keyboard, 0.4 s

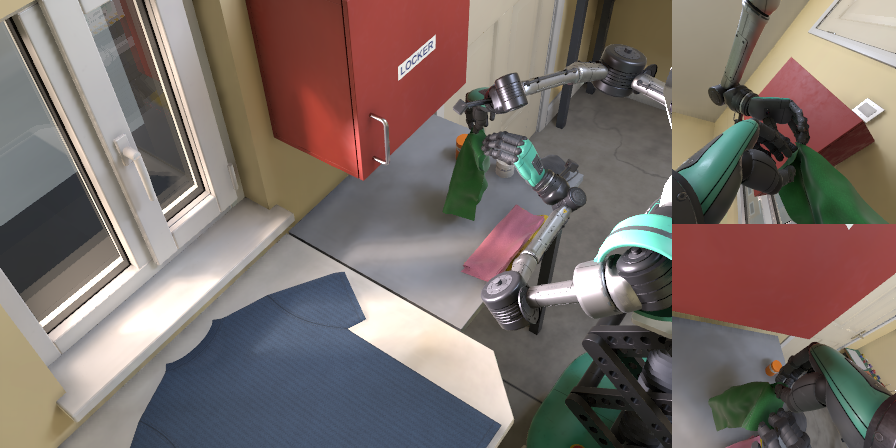R 223 1090 1284, -3 99 10, -26 -10 96, 0, tips 16 42 123, 21 56 125, 4 56 125, -12 51 121, -28 53 109. L 255 1122 1253, -87 8 49, 7 100 -3, 13, tips 15 -33 124, 21 -60 125, 4 -63 125, -12 -59 122, -28 -61 109. Base. Camera 2169, -7 73 68, 100 9 0

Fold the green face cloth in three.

L> f1 x3 thumb 0 -3 -1 index 0 1 0 middle 0 1 0 ring 0 2 0 little 0 2 0
